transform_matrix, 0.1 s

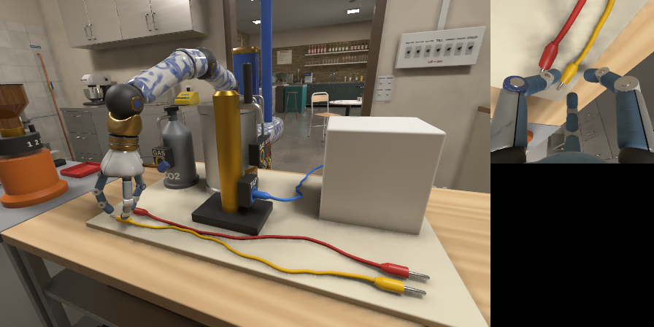R 735 55 835, 18 -13 -98, 98 5 17, 37, tips 0 -26 146, 23 13 146, -23 13 147. Base. Camera 1047 530 1114, -85 -39 -34, -41 91 -4
matrix: -0.024 0.984 0.179 0.735 0.991 0.047 -0.126 0.055 -0.133 0.175 -0.976 0.835; gripper: 0.037; thumb: 0.000 -0.026 0.146; index: 0.023 0.013 0.146; middle: -0.023 0.013 0.147
base: 0.000 0.000 0.000

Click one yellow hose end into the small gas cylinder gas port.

matrix: -0.015 0.984 0.180 0.738 0.991 0.038 -0.128 0.052 -0.132 0.176 -0.975 0.820; thumb: 0.000 -0.027 0.146; index: 0.024 0.014 0.146
